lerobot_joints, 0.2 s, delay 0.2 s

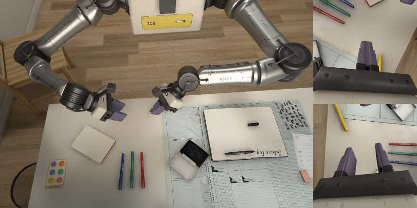R joints 51 60 -50 117 106 -64 119, 458 -198 136, 6 75 -66, 95 15 26, 42. L joints 87 26 -98 120 49 -44 -141, 455 -68 120, 34 -67 -66, -92 -36 -11, 0. Torso joints 261. Camera 819 -62 849, -47 0 -88, 5 100 -3
{"right_j1.pos": 51.0, "right_j2.pos": 60.2, "right_j3.pos": -49.6, "right_j4.pos": 117.2, "right_j5.pos": 105.7, "right_j6.pos": -63.5, "right_j7.pos": 119.4, "right_grip.pos": 45, "left_j1.pos": 86.8, "left_j2.pos": 26.4, "left_j3.pos": -98.0, "left_j4.pos": 119.9, "left_j5.pos": 48.6, "left_j6.pos": -44.2, "left_j7.pos": -140.8, "left_grip.pos": 0, "t1.pos": 261.1}

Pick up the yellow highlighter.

{"right_j1.pos": 51.1, "right_j2.pos": 60.2, "right_j3.pos": -49.6, "right_j4.pos": 117.2, "right_j5.pos": 105.7, "right_j6.pos": -63.6, "right_j7.pos": 119.4, "right_grip.pos": 45, "left_j1.pos": 84.5, "left_j2.pos": 33.4, "left_j3.pos": -98.1, "left_j4.pos": 129.0, "left_j5.pos": 48.5, "left_j6.pos": -41.9, "left_j7.pos": -138.8, "left_grip.pos": 30, "t1.pos": 261.0}
